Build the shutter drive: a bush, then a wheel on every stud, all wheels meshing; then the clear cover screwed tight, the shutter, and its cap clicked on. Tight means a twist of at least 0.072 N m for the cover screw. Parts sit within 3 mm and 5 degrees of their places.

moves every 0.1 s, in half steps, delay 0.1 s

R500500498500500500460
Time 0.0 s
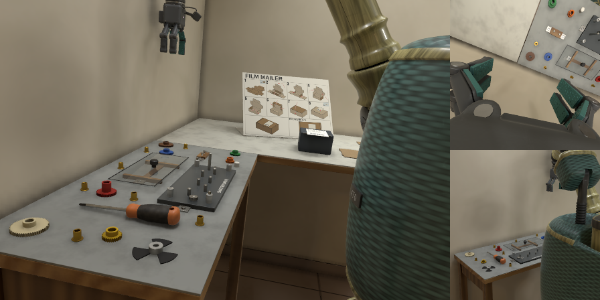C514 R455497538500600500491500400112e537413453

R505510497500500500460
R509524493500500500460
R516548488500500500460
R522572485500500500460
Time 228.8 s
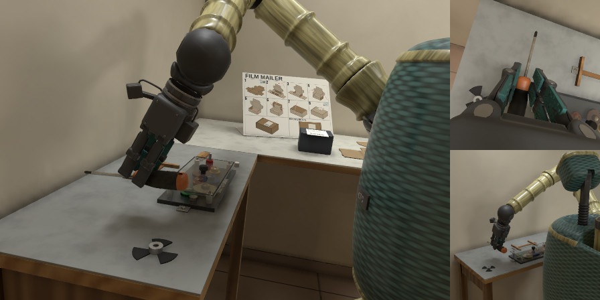C514 R467550392455589510521500598026e514448493

B447500500
B441500500
B439500500
B441500500
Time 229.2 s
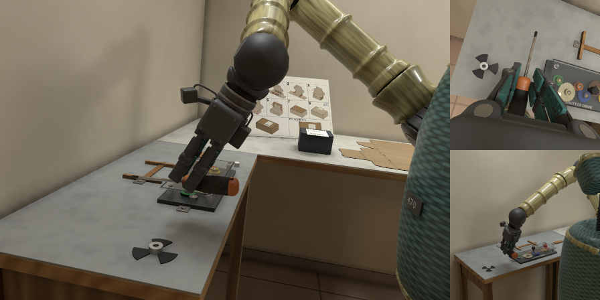C514 R491550390454588510521500598026e536448491

B446500500
B454500500
B465500500
B478500500
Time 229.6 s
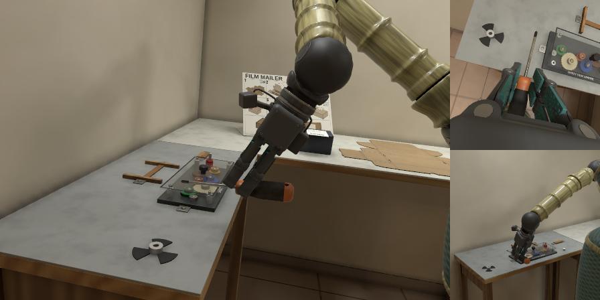C514 R513549388454588510521500598026e560448489

B491500500
hold
hold
hold
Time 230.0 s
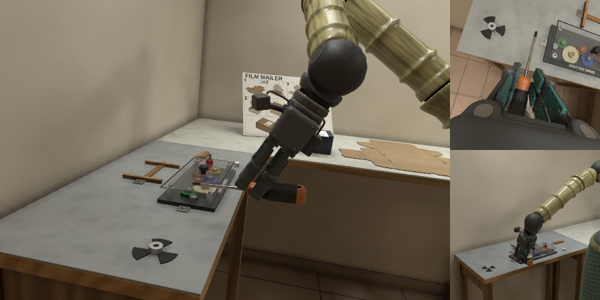C514 R517550387455589510521500598026e565448488

R500496500
R491488505499506494500
R482478510496514485500
R473468504492524475500
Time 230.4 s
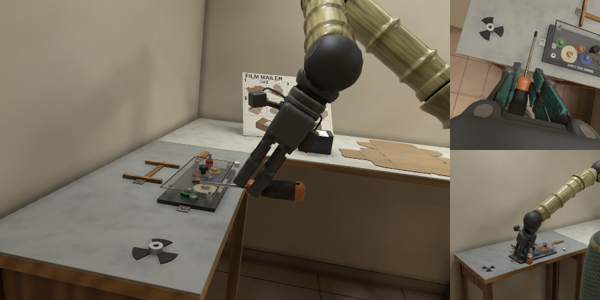C514 R515548388458590511524500597026e565448489

R468464497488530468500e485520504
R462464495487534466500e479528503
R460466496483534465500
R457466502481534467500
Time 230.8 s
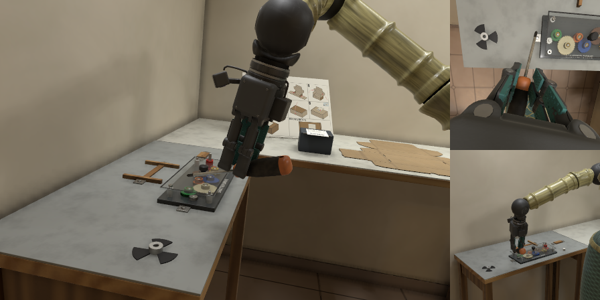C514 R508540388483598509546500589026e563452490

R457468506478534469500
R454470511476536468500
R453474517474534470500e486546528
R454474524472534474500e488552539
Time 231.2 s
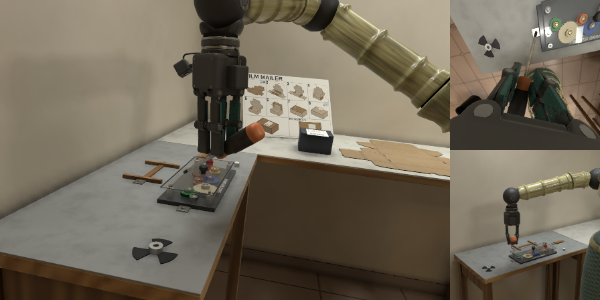C514 R498533390509599492568500574026e559459493

R456476528471536476500
R457480532469536477500
R459482534467534479500
R460484541466534481500
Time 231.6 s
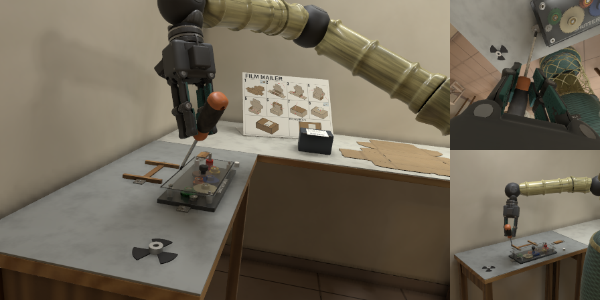C514 R488529397522592466585500553026e558470502

R463486545464534483500
R469492548464536487500
R474496551463536489500e535564578
R478500551461534490500
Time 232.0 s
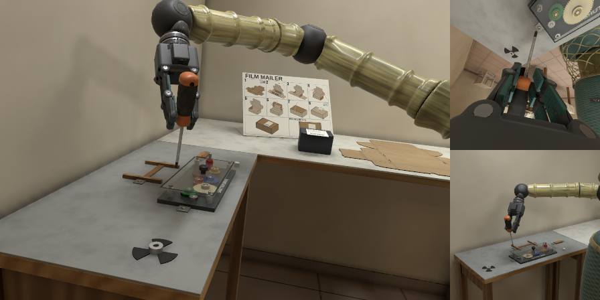C514 R480526407519576438596500529026e562481516

R483510550460532494500
R489522545466530495500
R495534538474524498500
R497536520486514500500
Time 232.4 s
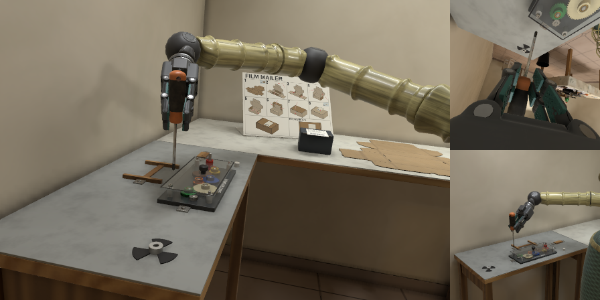C514 R477530418505556417600499506026e572496532

R499532506494504499500
R500516498
hold
hold
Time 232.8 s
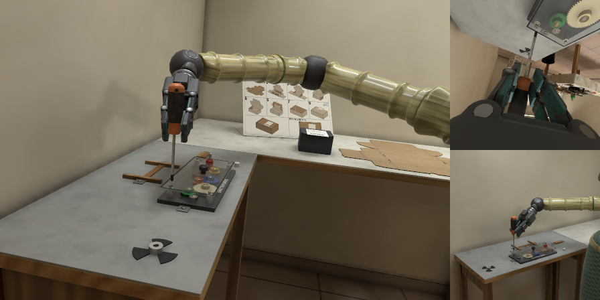C514 R477535419502552414600499502026e575502536

hold
hold
R500498498
R501498496
hold
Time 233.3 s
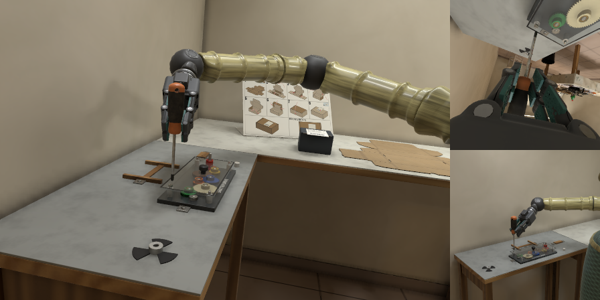C514 R477535419502552415600499502026e575501536

hold
hold
R500498500500498500500
R498500500500488500500
R494502501500476500500
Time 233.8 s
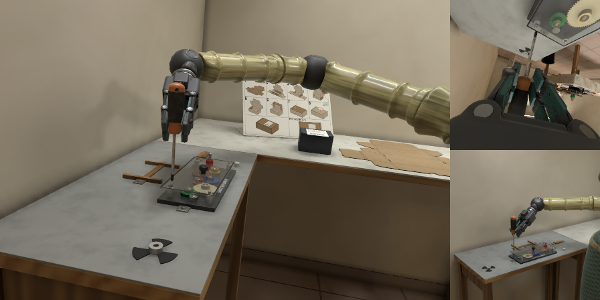C514 R477535419503552415600499503026e574501536

R490506501500468500500
R492506501500468500500
R496504497500480500500
R501502496500492500500
